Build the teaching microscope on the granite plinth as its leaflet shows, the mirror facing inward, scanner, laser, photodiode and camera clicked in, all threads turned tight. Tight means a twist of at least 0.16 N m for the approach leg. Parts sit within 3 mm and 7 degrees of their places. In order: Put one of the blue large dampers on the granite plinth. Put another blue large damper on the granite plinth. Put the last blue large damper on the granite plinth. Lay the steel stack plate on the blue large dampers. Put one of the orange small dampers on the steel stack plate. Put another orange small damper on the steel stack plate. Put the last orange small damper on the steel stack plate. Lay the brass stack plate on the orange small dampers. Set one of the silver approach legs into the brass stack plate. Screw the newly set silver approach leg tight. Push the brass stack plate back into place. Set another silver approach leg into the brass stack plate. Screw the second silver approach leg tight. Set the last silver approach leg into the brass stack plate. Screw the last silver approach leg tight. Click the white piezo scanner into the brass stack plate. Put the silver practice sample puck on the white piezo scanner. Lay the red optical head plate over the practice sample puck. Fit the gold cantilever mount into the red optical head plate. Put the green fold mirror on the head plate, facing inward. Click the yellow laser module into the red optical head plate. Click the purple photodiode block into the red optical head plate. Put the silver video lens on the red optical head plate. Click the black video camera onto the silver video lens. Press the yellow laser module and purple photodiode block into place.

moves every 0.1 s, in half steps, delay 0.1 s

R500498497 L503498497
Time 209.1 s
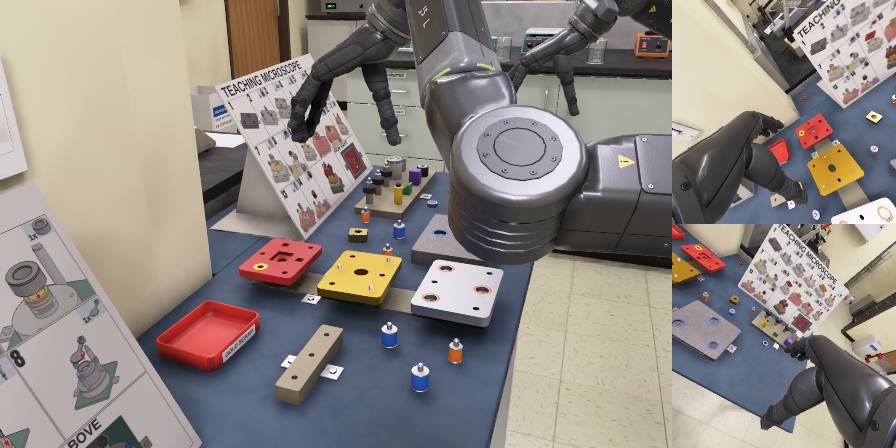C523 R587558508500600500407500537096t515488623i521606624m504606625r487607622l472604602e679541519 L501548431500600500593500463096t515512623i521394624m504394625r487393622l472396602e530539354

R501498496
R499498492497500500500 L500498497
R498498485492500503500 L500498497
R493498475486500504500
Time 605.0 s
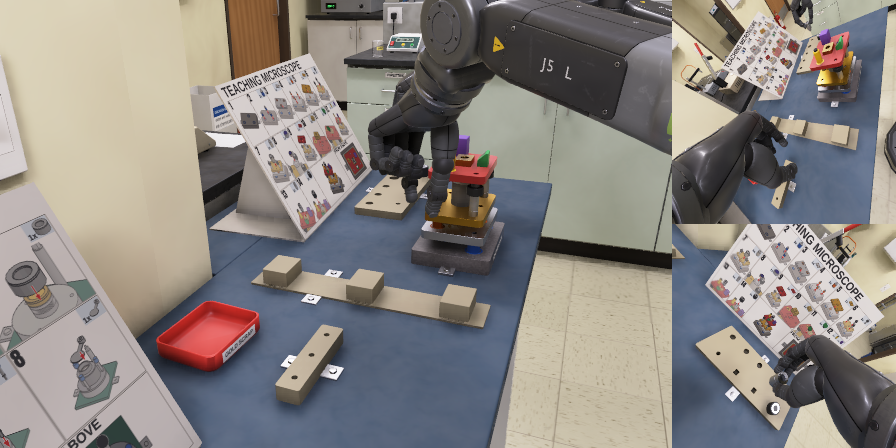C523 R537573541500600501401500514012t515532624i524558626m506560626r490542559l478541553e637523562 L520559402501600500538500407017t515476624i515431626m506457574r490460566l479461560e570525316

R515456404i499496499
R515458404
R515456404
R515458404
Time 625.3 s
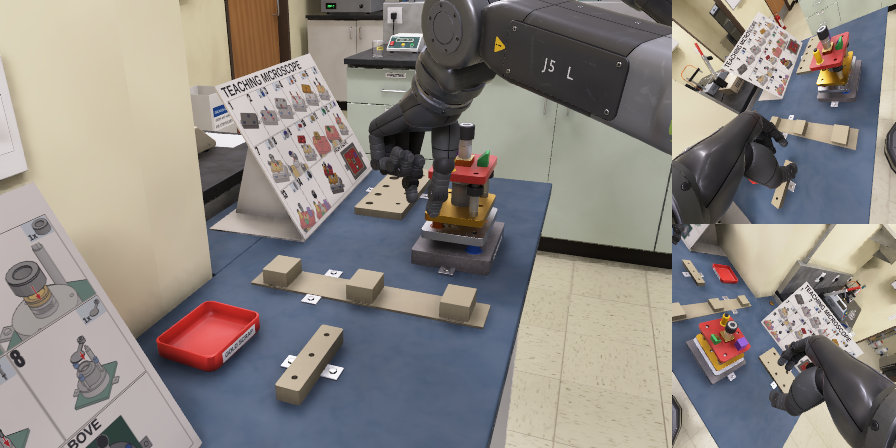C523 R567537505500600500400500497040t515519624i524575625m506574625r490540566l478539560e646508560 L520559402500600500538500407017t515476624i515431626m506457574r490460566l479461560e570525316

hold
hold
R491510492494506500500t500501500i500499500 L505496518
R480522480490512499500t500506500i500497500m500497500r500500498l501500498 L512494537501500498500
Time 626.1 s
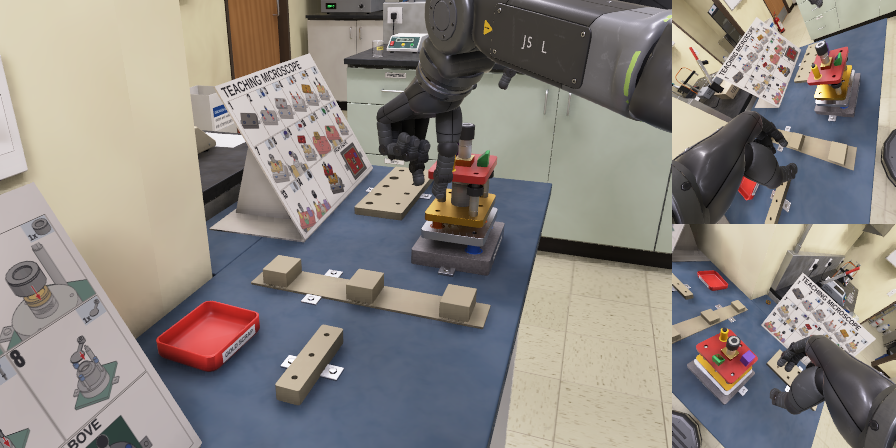C523 R559546496498599487401500515034t515523624i524572625m506572625r490540565l479539559e639508558 L524558415504600501538500407017t515476624i515431626m506457574r490460566l479461560e565520321

R457552452478532507500i500501500m500501500 L532488594504500493500e462452562
R466542460482528508500 L532488594504500493500e462456568
R478530470486520507500 L532488597505500494500e465460570
R487520481492512503500 L532490597505500494500
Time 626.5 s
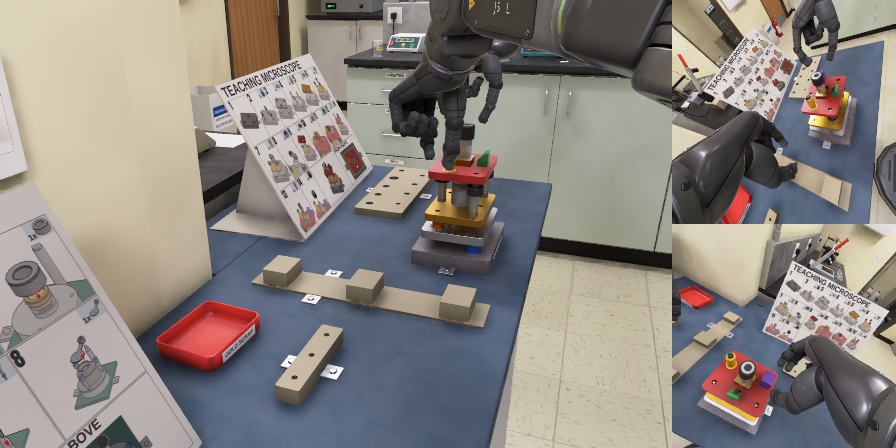C523 R550557485490596474407500537036t515522624i524572625m506573625r490540566l479539560e626508553 L531556436509600503538499407017t515476624i515431626m506457574r490460566l479461560e556510334

R494508492496506502500 L532488594504500493500
L532490591502500494500
L528494580504500495500e482474569
L523500562504500495500e488482553
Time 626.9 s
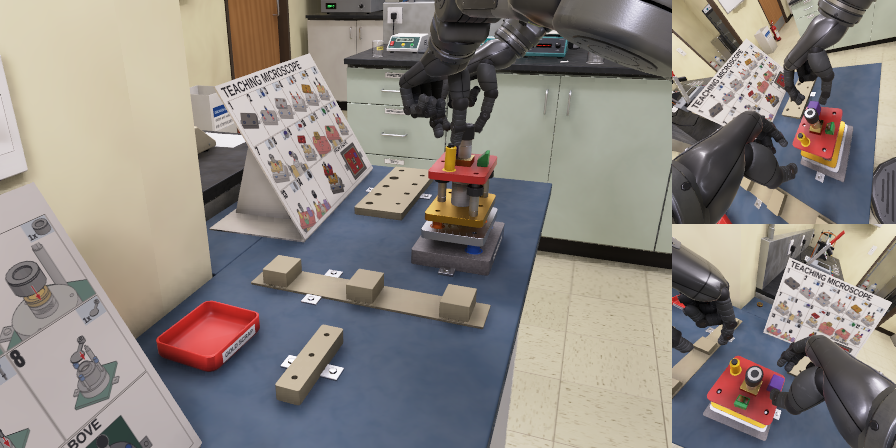C523 R548559483488595472408500540036t515522624i524572625m506573625r490540566l479539560e623509552 L537554456514599505537499407017t515476624i515431626m506457574r490460566l479461560e549504351

L515504540
L510512522501500498500
L503508508
L502502501
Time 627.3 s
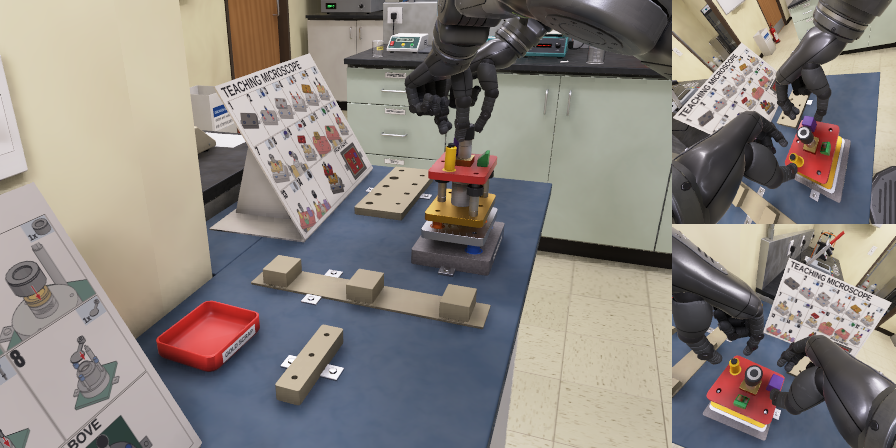C523 R548558484488595472408500540036t515522624i524572625m506573625r490540566l479539560e623509552 L540556464516598506537500407017t515476624i515431626m506457574r490460566l479461560e547501360

hold
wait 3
R503498497
hold
hold
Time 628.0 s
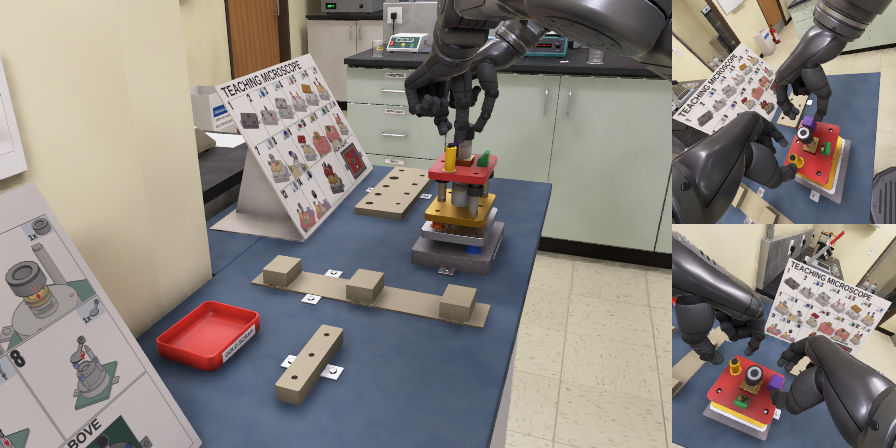C523 R548558483488595472408500540036t515522624i524572625m506573625r490540566l479539560e623509552 L539556464516598506537500407017t515476624i515431626m506457574r490460566l479461560e547501360

hold
R501516498500502500500 L503510500
R500532497500504500500 L503520500
R500532497 L503530500
R501520498 L501532498
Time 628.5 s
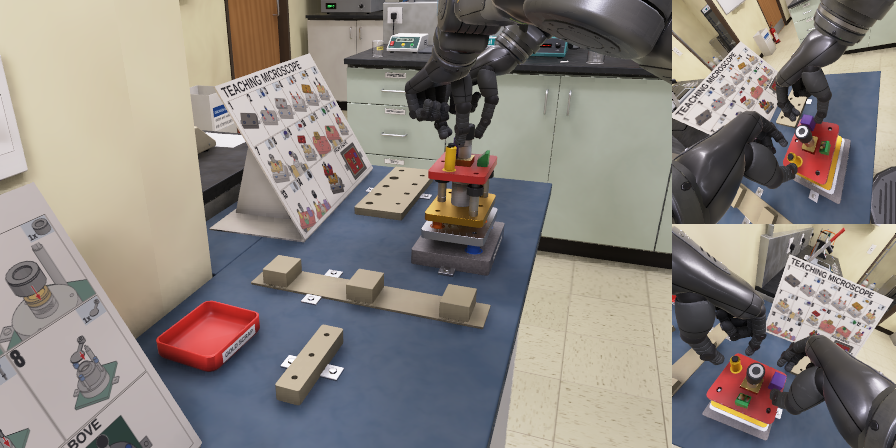C523 R548562483487595472409500541036t515522624i524572625m506573625r490540566l479539560e622511552 L540558464516598506537500407017t515476624i515431626m506457574r490460566l479461560e546502360

R504508498 L504528498
L504518498
L501508498
hold
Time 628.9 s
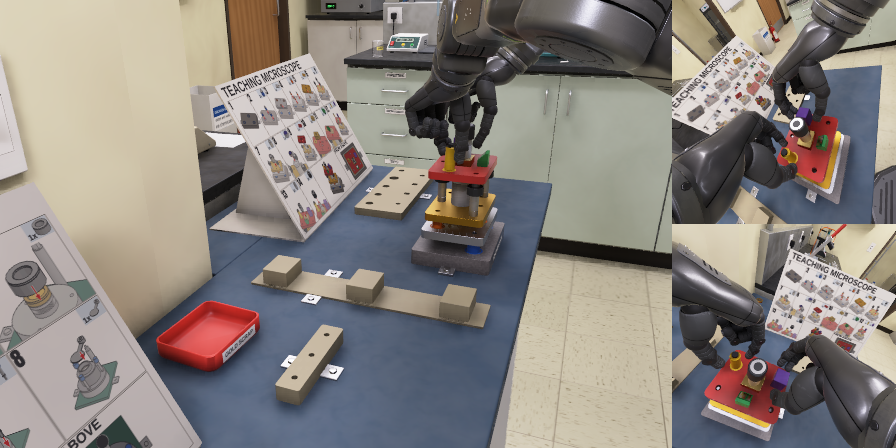C523 R548565483487595472409500542036t515522624i524572625m506573625r490540566l479539560e621512552 L540564464516598506537500407017t515476624i515431626m506457574r490460566l479461560e545504361

hold
L503498500
Rt500502500i500497500m500497500 Lt500497500i500505500e503492503
R500502500t500504500i500495500m500495500 L503500500t500495500i500507500
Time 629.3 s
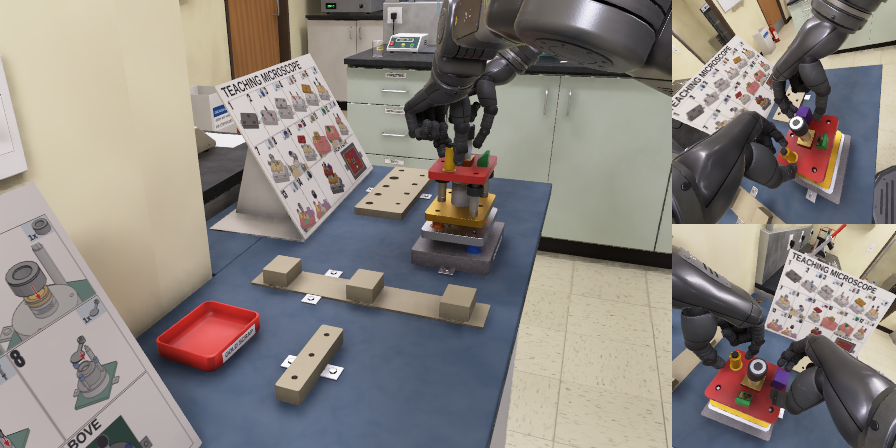C523 R548565483487595472409500542036t515522624i524572625m506573625r490540566l479539560e621512552 L540565464516598506537500407017t515476624i515431626m506457574r490460566l479461560e545505361

R500504500t500504500i500495500m500495500 L502502501t500495500
Rt500504500i500494500m500495500 Lt500495500i501507500
Rt500503500i500494500m500495500 Lt500496500i501507500
R503498500t500503500i500494500m500495500 Lt500496500i501507500
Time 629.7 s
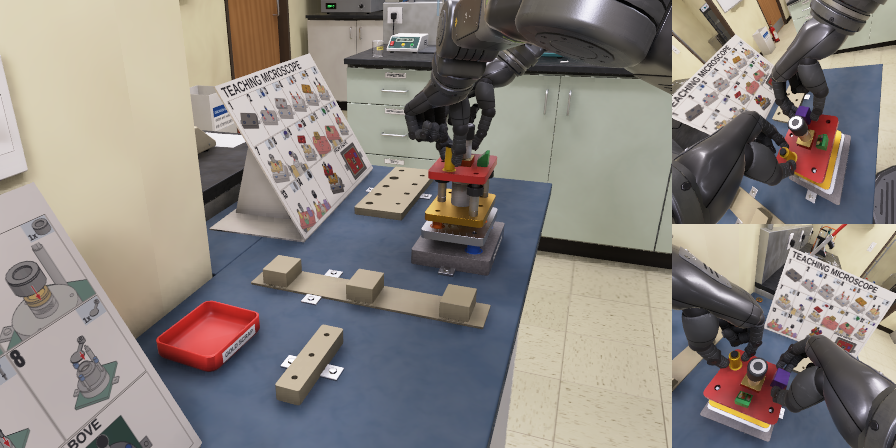C523 R548566483487595472409500542025t515526624i524566626m506567625r490540566l479539560e621513552 L540565464516598506537500407007t515470624i516439626m506457574r490460566l479461560e545504361

R503498500t500503500i500494500m500495500 Lt500498500i500504499
Rt500504500i500499500m500495500 Lt501487496i502515494m500500499r500499499l500500499
Rt499501500m500500499 Lt503474490i505527487m500500497r500500497l500500497
Rt501512497i498492497m500494497r500500499l500500499 Lt504464483i507535480l501500497
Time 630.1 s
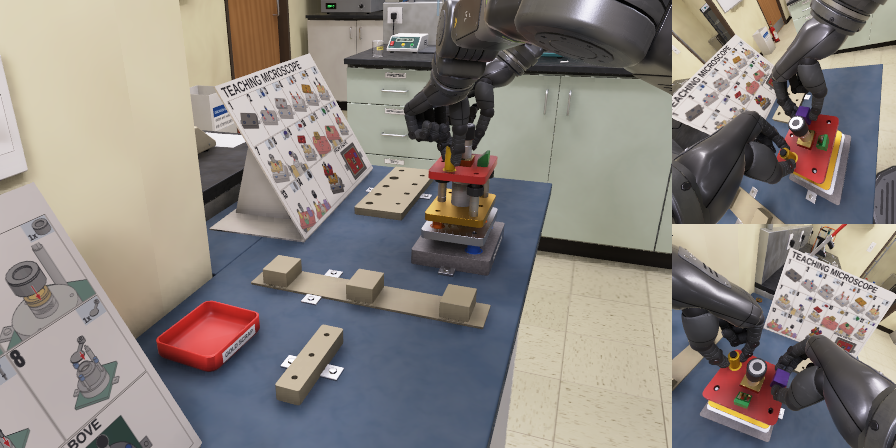C523 R548566483487595472409500542020t516528624i524563626m506562626r490540566l479539560e621513552 L540565464516598506537500407004t515468625i516442626m506457574r490460566l478461559e545504361

Rt502525491i497485495m499488494r500500497l501500497 Lm500500497r500500497
Rt504535485i497480492m499482492 Li507535480m500500497r500500497l501499498
Rt504533485r500500497 Lm500500497l500500498
R503498500t504534485i497480492m499483492r500500497l501500497 Lm500500497r500500497l500500498
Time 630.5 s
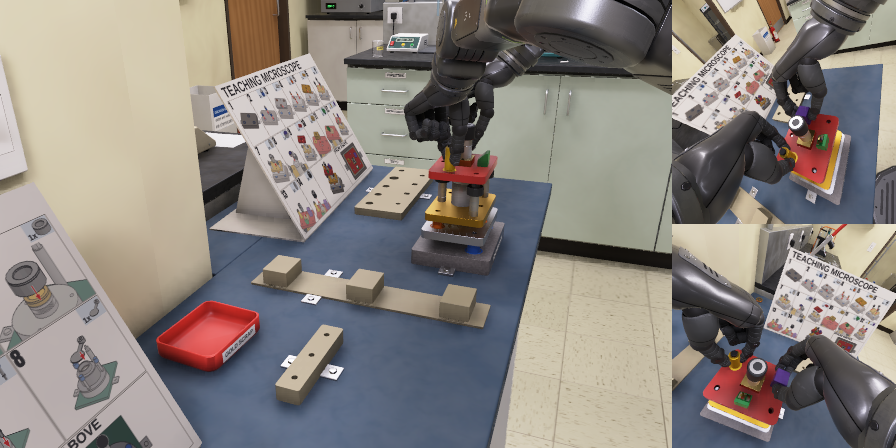C523 R548566483487595472409500542016t515530624i524561625m507561625r490540563l479539557e621513552 L540566464516598506537500407002t515467624i516443626m506456570r490460562l479460556e545504361

R503500500 L501500498t505466483m500500497r500500497l500500498
R501502498r500500497 L501504498
R501506498r500500497l500500498 L501508498m500500497r500499497l500499498
R503510500 L503512500
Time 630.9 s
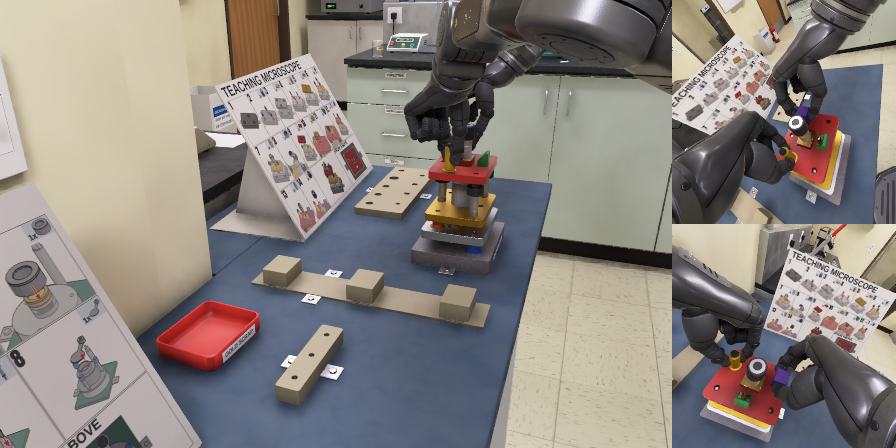C523 R548566483487595472409500542016t516531624i524561625m507561625r490540560l479539554e621513552 L540566464516598507537500407002t515466624i516443626m506456567r491460559l479460553e545504361

R503514500 L501516498t505466484m500500497l500499498
R501518498r500501498l500501498 L501518498m500499498r499499499
R501520498 L501520498
hold
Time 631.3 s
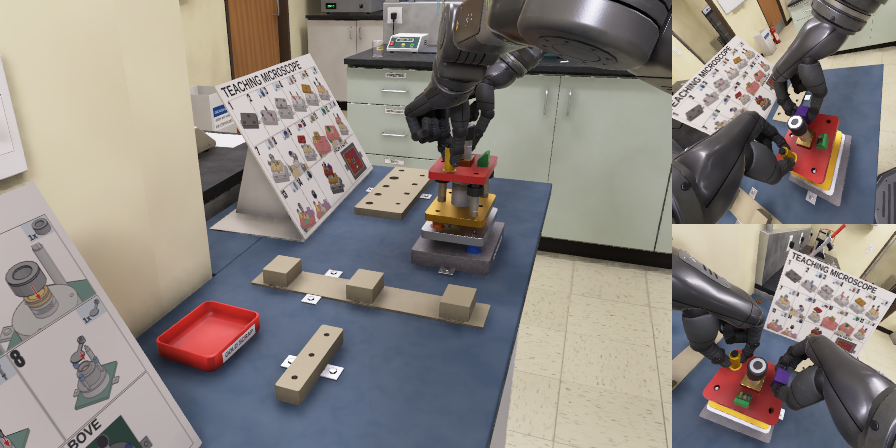C523 R548566483486595472409499542016t516531624i524561625m507561625r490540558l479540552e621513552 L540566465516599508538501407002t515466624i516443626m506456564r490459557l478459551e545504361

Rr499501499l500501499 Lm500499499r500498499l500499499
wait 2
R501514498r500502499l500501500 L501514498
R501510498 L501510498
R500506500 L501506498
R501502498 L501502498
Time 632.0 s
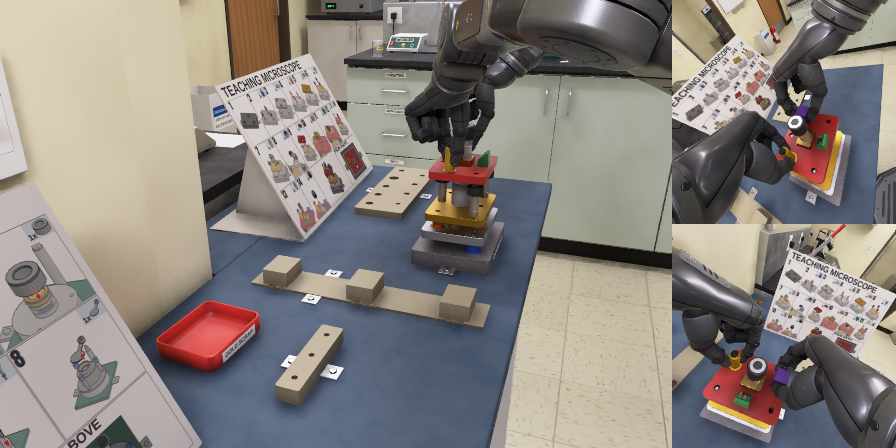C523 R548566483486595472409499542016t516531624i524561625m507561625r490543556l478542551e621514552 L540566465516598507538501407003t515466624i516443626m506454563r490457556l478458551e545504361

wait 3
R503502500t503527489i497484494m499486494 Lt503473489i505529486
Rt502521493i498487496m499489496 L501502498t503479492i504524490
Rt501517495i498489497m499491497 Lt502483494i503520492
R501500498t501514496i499490497m499493497 L501500498t502486496i503517494
Rt501512497i499491498 L501498498t502488497i503515495
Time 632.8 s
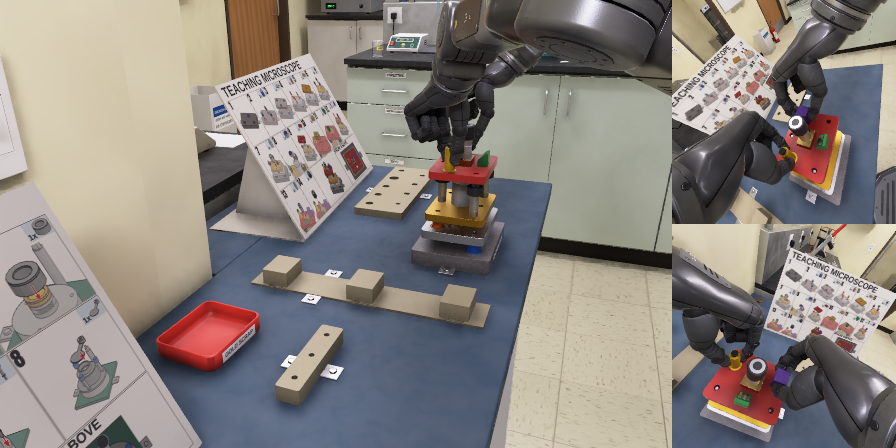C523 R548566483487595472409500542017t516530624i524562626m506562625r490543556l478542551e621513552 L540566465516598507537500407004t515467624i516442626m506454563r490457556l478458551e545504361

R503498500t501511497i499493498m500494498 L503496497t501489497i502513495
R503494500t501510497m500495498 L504494498t501490497i501512496
Rt500509498i499494498m500496499 L504494498i501511496
R503494500 Lt500491498
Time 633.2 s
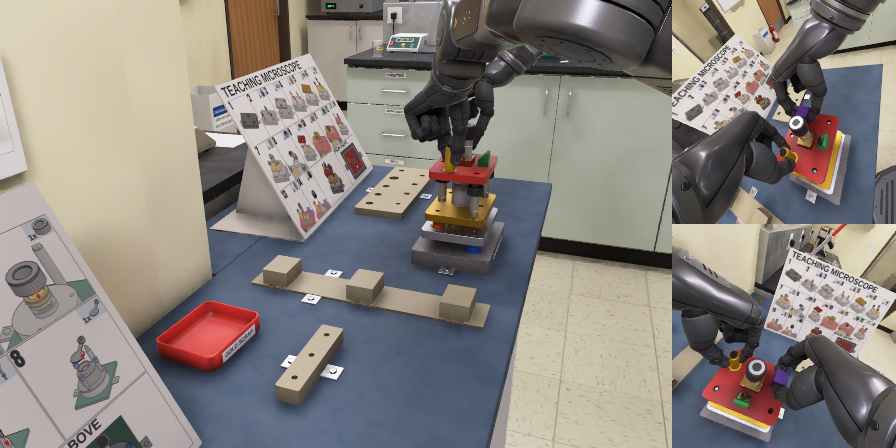C523 R548566483487595472409500542018t515529624i524561626m506562625r490543556l478542551e621513552 L540566464516598506537500407004t515468624i516442626m506454563r490457556l478458551e545504361

R503494500t500508498i499495499 L501494498i501510497
Rm500497499 Lt501492498
Lm500501501l500500501
Rt501508498
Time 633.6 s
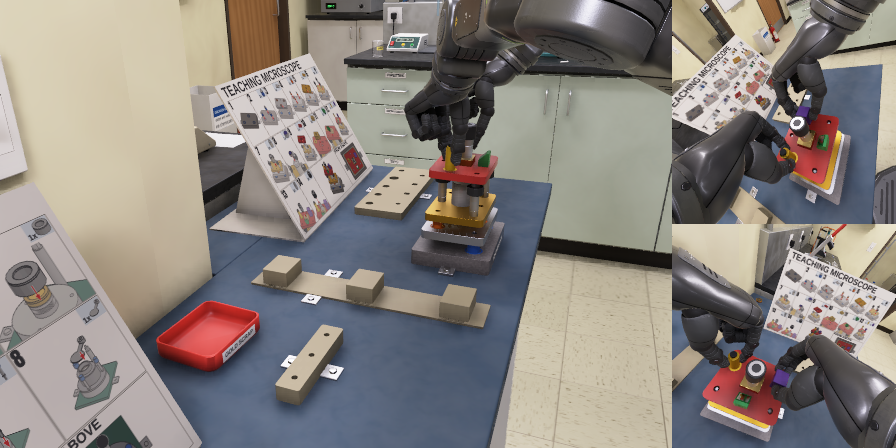C523 R548565483487595472409500542018t515528625i524561626m506562626r490543556l478542551e621513552 L540565464516598506537500407005t515468625i516442626m506455563r490457556l478458551e545504361

R501502498r500500501 L501500498r500500501
R501504498 L501504498i501509497l501501501
R503504500 L503504500
Rl501500501
hold
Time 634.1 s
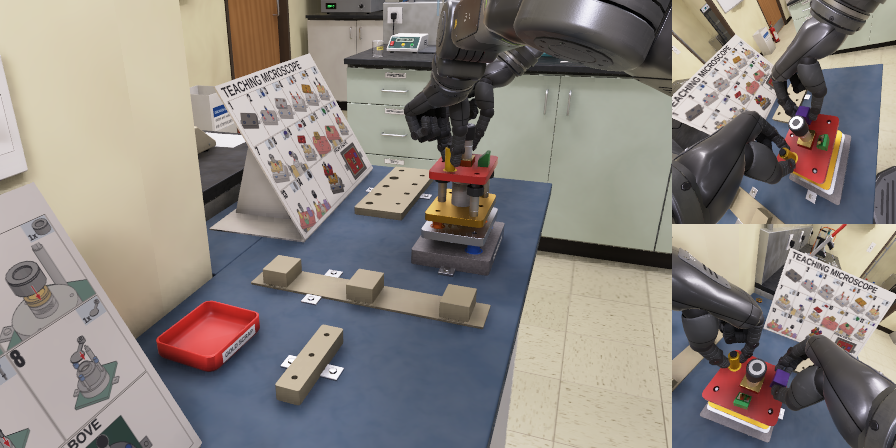C523 R548566483487595472409500542018t516528624i524561626m506562626r490543557l478542551e621513552 L540566464516598507537500407004t515468625i516442626m506455563r490457557l478459552e545504361

hold
R503502500500498500500t500504499i500498499m500498499 L501500498500496500500t500496499i501505499
R503502500500496500500t500501500i500500501m500500501l500500499 L501500498500494500500t500499500i500500501
Rt500499500i500501500m500501500 Lt500501500i500499500
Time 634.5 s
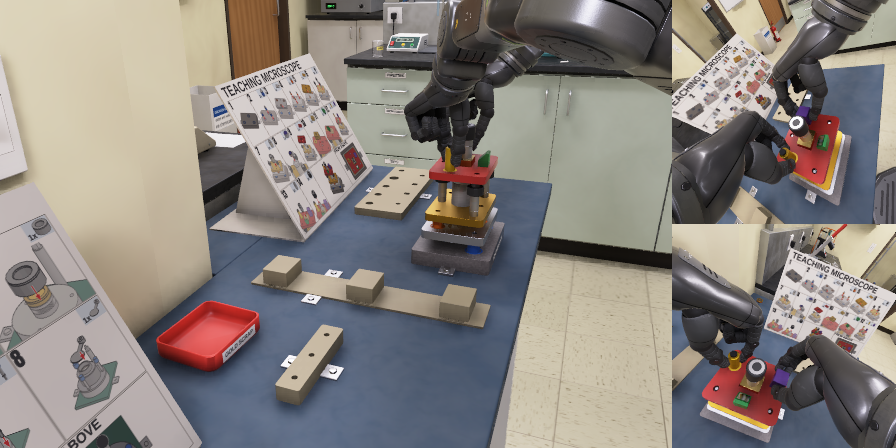C523 R548566483487595472409500541019t516528624i524561626m506562625r490543557l479542552e621513553 L540566464516598507539500408005t515468625i516442626m506455563r490457557l478459552e545504361

Rt500498500i500501500m500502500 Lt500502500i500499499
R501500498t500497500i500502499m500502499 Lt500503500i500498499
Rt500497500i500503500m500503500 Lt500503500i499497500
Rt500493500i499511499m500509500r500500502l500498502 Lt500507500i499490500m500500502r500501502l500501502
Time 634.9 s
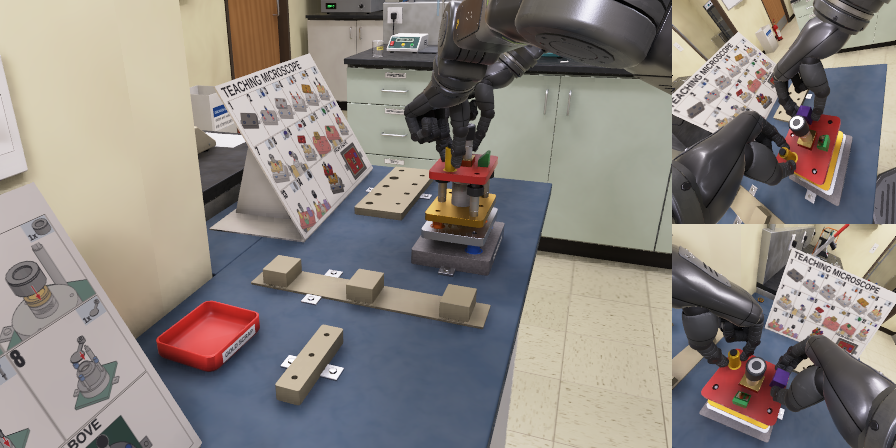C523 R548566483488595472408500540023t516526625i524563626m507564625r490543557l478542551e621514553 L539566464516598507540500408008t515471625i516440626m506455563r490457557l478459552e545504361

R504494498t499495500i500509499r500497504l500498505 L503494500m500500504r500502506l500501504
R506480502503498500500t499497500r500497504l500499504e508484499 L503476497t501503500i500493499m500501504l500501503
R511462509504494498500r500499503l500500503e520474501 L501454490m500501507r500500504
R523450525508486497500t500501500r500500502 L491438465499500504500t500499500r500500502l500500502
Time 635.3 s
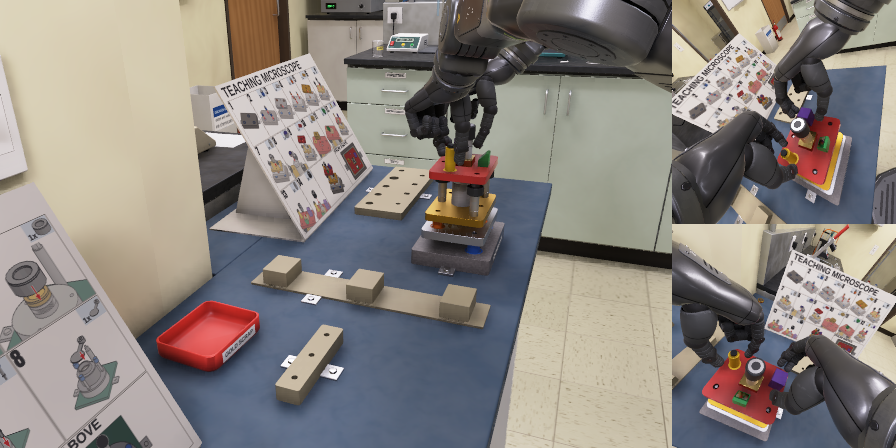C523 R548564484488595473408500539037t515520625i524573625m507572626r490540561l478540555e622513553 L539563464516598507540500408018t515477625i515431626m506456567r490459562l478460555e546503361

R538446541515476495500i500499500r500500502l501500502 L482438439498500506500m500500505r500500502e524492442
R548448555521470494500r500500502 L476458415498502506500i500501500e528508426
R551450558521470494500r500500502 L474480403498502506500m500500502r500500502l500500502e529524419
R551452558521470494500r500500502l500500502 L470498397496502507500r500501501e529536419
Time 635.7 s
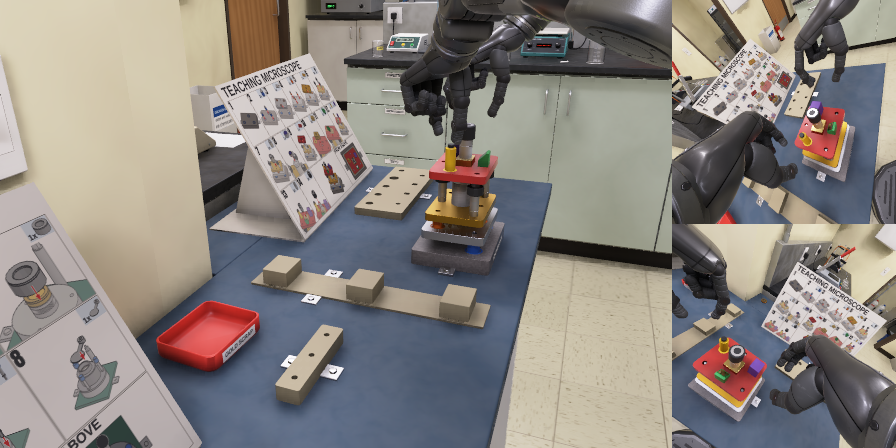C523 R557553494495598482403499522036t515521625i524572625m507572626r490541563l479540557e633509556 L535553450512599506539501408017t515476625i515430625m507457573r490459564l478460557e551502350

R549452556521470497500r500500502 L469506399496502507500r500501501e532540421
R543460548518474497500r500500502 L471512400496502507500r500501501e535542427
R535468539515478498500l500499501 L469514399496500507500l501501501
R524478527511486499500 L471514400496500507500
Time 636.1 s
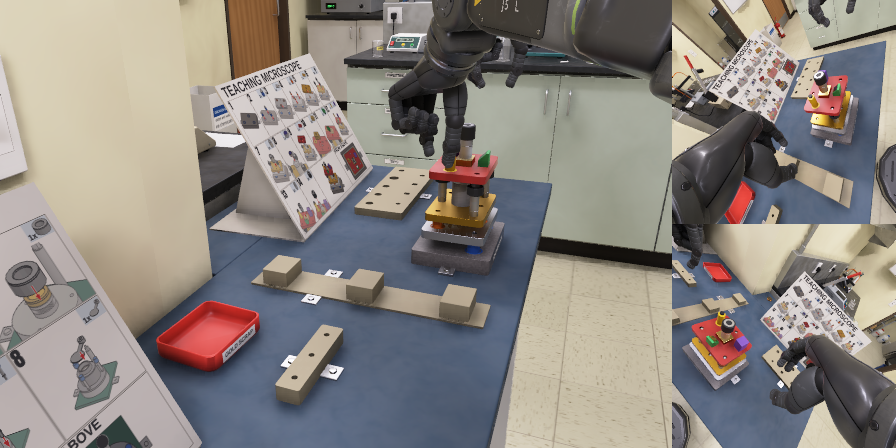C523 R566544505499600496400500503036t515521625i524572625m507572626r490541565l478540559e647510561 L528555428507600504538501408017t515476625i515431625m507457574r490460566l478460559e558511332

R517484517507490501500 L471514403495502506500
R509490508 L473514413495502506500
L478510428496500505500
R500500503 L484506449496500505500
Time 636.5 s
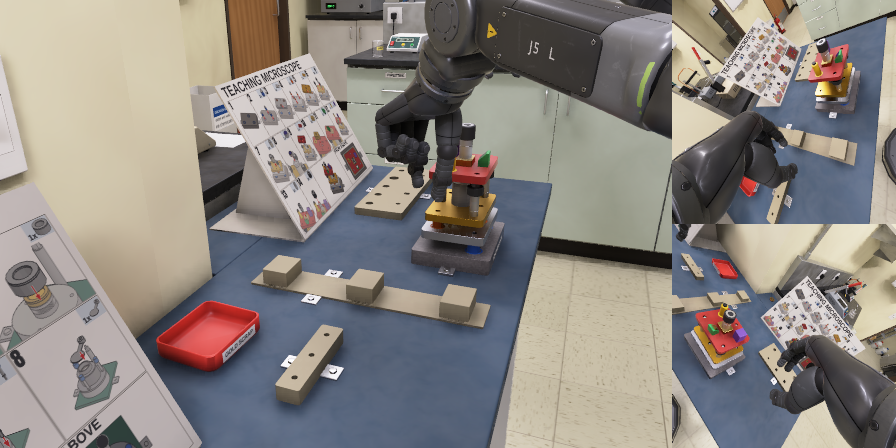C523 R569541509499600500400499496036t515521625i524572625m507572626r490540566l478539559e651511562 L522558408502600501538500407017t515476625i515431625m507457574r490460566l479461559e566522320

L489504467
L495500485499500502500
L500498497
L502498501
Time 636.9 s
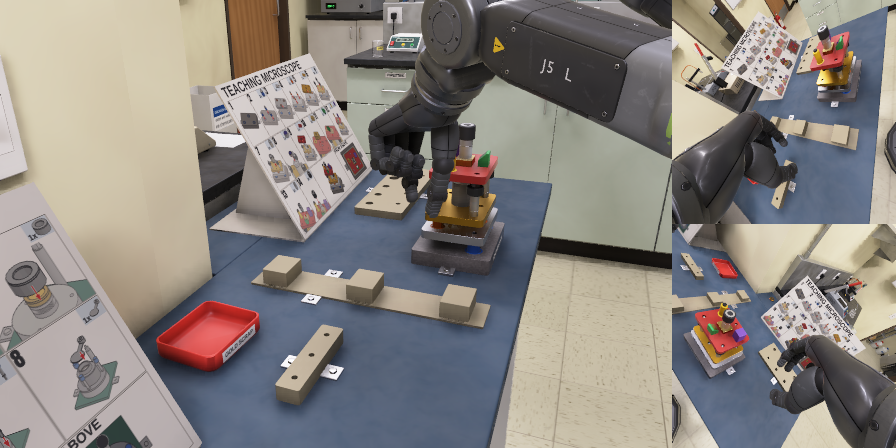C523 R569542509499600500400499496036t515521625i524572625m507572626r490540566l478539559e651511562 L520559402500600500538500407017t515476625i515431625m507457574r490460566l479461559e570526316

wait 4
L500498503
hold
hold
hold
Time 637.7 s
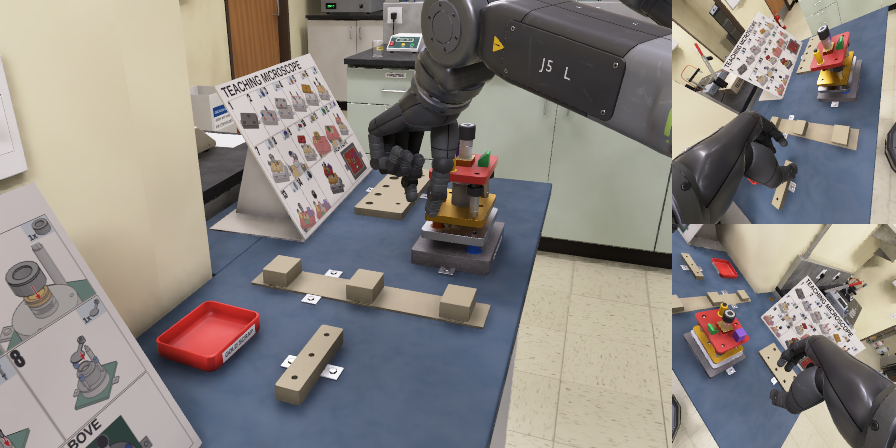C523 R569542509499600500400499496036t515521625i524572625m507572626r490540566l478539559e651511562 L520559402500600500538500407017t515476625i515431625m507457574r490460566l479461559e570525316

hold
hold
hold
hold
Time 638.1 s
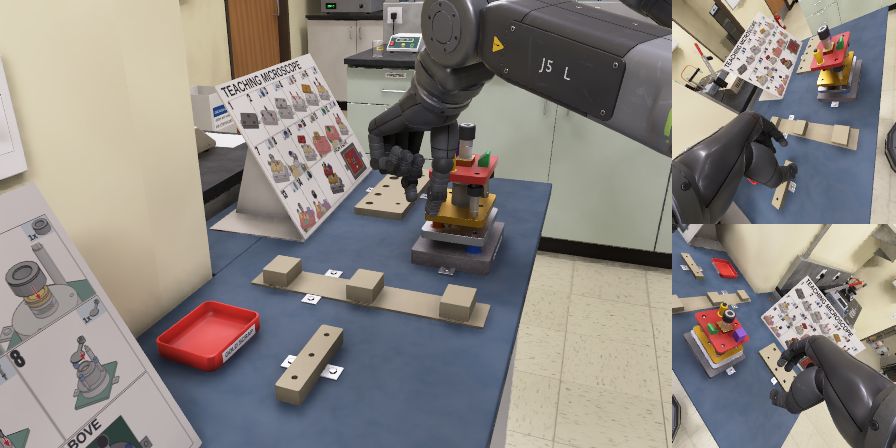C523 R569542509499600500400499496036t515521625i524572625m507572626r490540566l478539559e651511562 L520559402500600500538500407017t515476625i515431625m507457574r490460566l479461559e570525316

hold
hold
hold
hold
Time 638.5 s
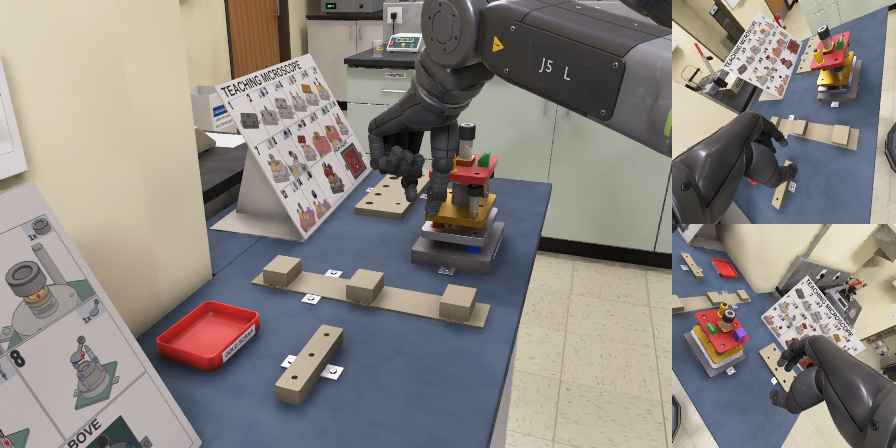C523 R569542509499600500400499496036t515521625i524572625m507572626r490540566l478539559e651511562 L520559402500600500538500407017t515476625i515431625m507457574r490460566l479461559e570525316

done
